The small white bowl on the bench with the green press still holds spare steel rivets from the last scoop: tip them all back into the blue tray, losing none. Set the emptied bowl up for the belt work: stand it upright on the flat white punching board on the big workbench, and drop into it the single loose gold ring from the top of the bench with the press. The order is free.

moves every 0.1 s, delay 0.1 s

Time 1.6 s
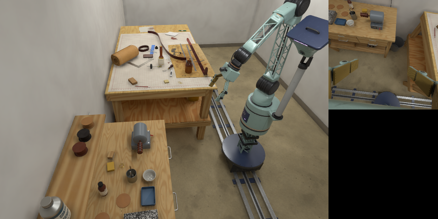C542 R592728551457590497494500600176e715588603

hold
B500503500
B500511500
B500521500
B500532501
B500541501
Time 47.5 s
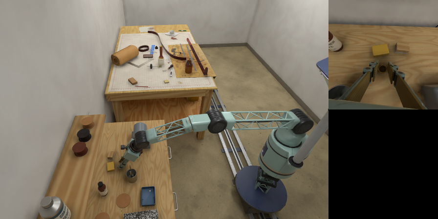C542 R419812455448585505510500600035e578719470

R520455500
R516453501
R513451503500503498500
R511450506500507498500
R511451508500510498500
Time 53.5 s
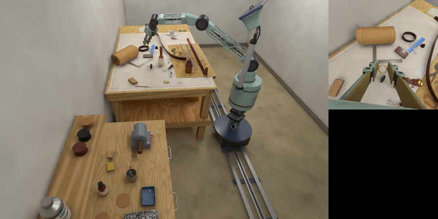C542 R451735809467586538576500565035e592660747

B560457479
B559457480
B559459480
B558462480
B557463481
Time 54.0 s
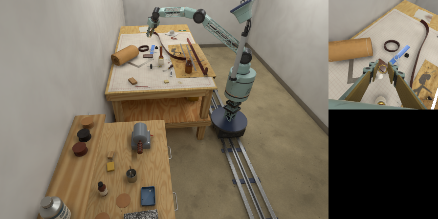C542 R457735870470586541581500558035e593660797

B556465481
B556467482
B555468482
B553470483
B550472484
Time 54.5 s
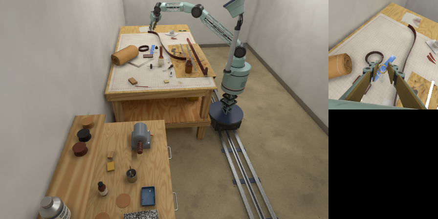C542 R464735924474586543585500553035e595660841

B548474484
B547476485
B545478486
B543479486
B541480487
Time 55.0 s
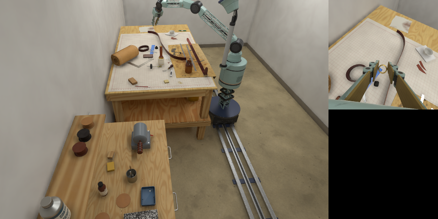C542 R470735968476586544588500548035e596660878

B538482488
B536484489
B533486489
B530487490
B527488491
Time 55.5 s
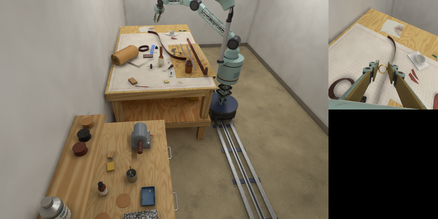C542 R476735999478586545590500544035e598660906

B525490493
B522492494
B519492494
B516493494
B513495496
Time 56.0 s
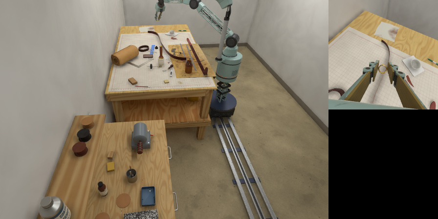C542 R480735999480586546591500541035e599660923

B509497497
B506498498
B503499499
hold
hold
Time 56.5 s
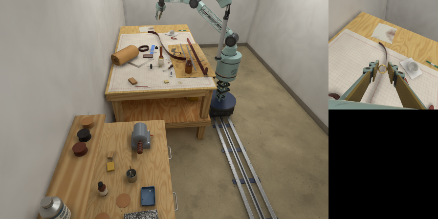C542 R482735999480586546592500540035e600660929

hold
hold
R512507510
R525515520
R535521528500499501500
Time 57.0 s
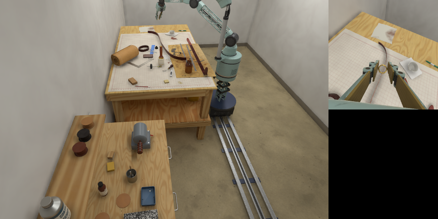C542 R483736999481586547592499540035e600659929

R539522530
R541524531499499500500
R540526532499499499500
R539527532499499499500
R539527531500499499500
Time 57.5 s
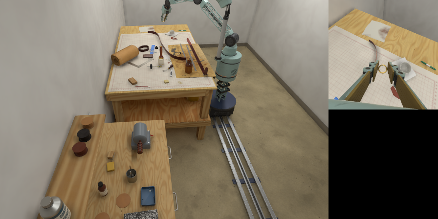C542 R504748999479586547591500542035e613651937

R538528532500499500500
R537530532500499500500
R535533531500498500500
R533535530
R530536529501498500500
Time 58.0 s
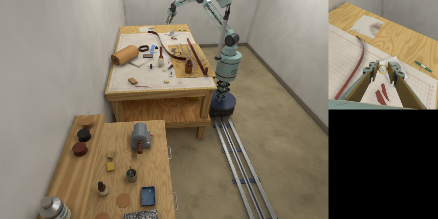C542 R524764999477586546590500544035e623651948

R526538526500498500500
R520539521500498500500
R514539517501498500500
R507536511501498500500
R503531506
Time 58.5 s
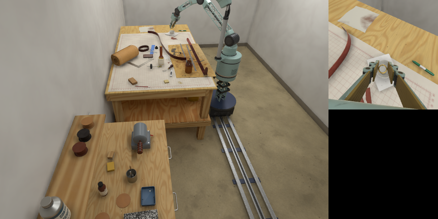C542 R536785999475586545588501548035e627658959

R501526503
R501520501
R500512500
hold
hold
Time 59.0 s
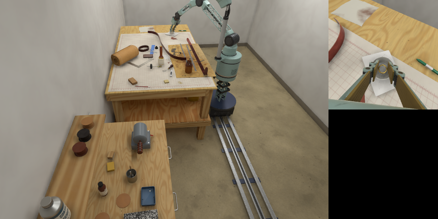C542 R537798999475586545587500549035e625664963

hold
R500500500500500500510
R501500500500500500509
hold
R500500500
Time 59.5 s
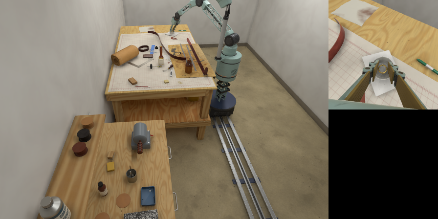C542 R537798999475586545587500549041e625664963

hold
hold
R500498500
R500488499
R501476498
R504466494
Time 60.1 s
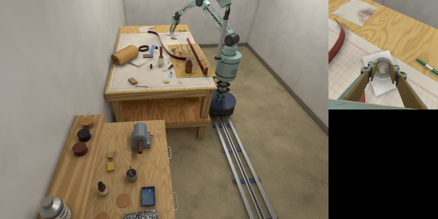C542 R537796999475586545587500549044e625663963

R506463490500500500540
R509461485500500500540
R511461481500500499540
R512466480499500499532
R512472480
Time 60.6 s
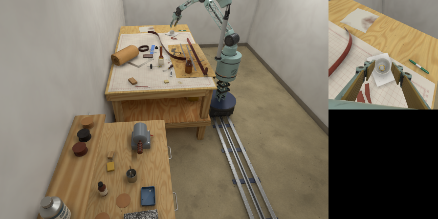C542 R541776999474585546587500549072e631649954

R511478482
R509483484
R505491491
hold
R499502500
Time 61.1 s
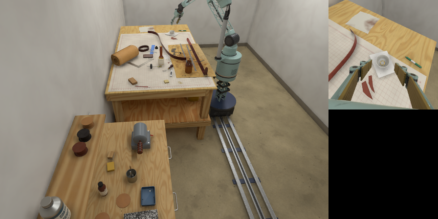C542 R546765999474585546587500549090e637638946

hold
hold
hold
hold
hold
